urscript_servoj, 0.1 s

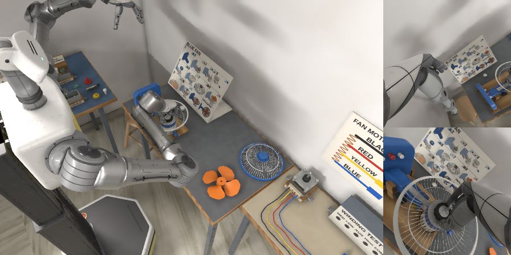R joints 50 17 -72 109 16 -91 77, 544 94 933, 0 0 -100, 97 24 0, 27, tips 14 20 134, 16 79 135, 7 48 69, -11 45 61. L joints 45 87 -8 130 84 -93 52, 529 384 1314, 0 0 -100, -100 0 0, 104, tips 9 10 133, 25 -112 135, 7 -113 135, -11 -113 131. Torso joints 813. Base. Camera 122 -718 1959, 36 52 -77, 83 -56 1
servoj([0.8725, 0.2906, -1.2639, 1.9025, 0.2806, -1.5951, 1.3470]) # right
rq_move(188) # right
set_thumb([0.014, 0.020, 0.134]) # right
set_index([0.016, 0.079, 0.135]) # right
set_middle([0.007, 0.048, 0.069]) # right
set_ring([-0.011, 0.045, 0.061]) # right
servoj([0.7800, 1.5266, -0.1356, 2.2642, 1.4733, -1.6160, 0.9146]) # left
rq_move(0) # left
set_thumb([0.009, 0.010, 0.133]) # left
set_index([0.025, -0.112, 0.135]) # left
set_middle([0.007, -0.113, 0.135]) # left
set_ring([-0.011, -0.113, 0.131]) # left
set_torso([0.813])
set_base([0.000, 0.000, 0.0000])

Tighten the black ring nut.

servoj([0.8733, 0.2826, -1.2635, 1.8992, 0.2798, -1.6045, 1.3562]) # right
rq_move(192) # right
set_thumb([0.014, 0.019, 0.134]) # right
set_middle([0.007, 0.048, 0.070]) # right
set_ring([-0.011, 0.044, 0.062]) # right
servoj([0.7775, 1.5277, -0.1336, 2.2639, 1.4739, -1.6147, 0.9137]) # left
set_base([0.000, 0.000, 0.0002])
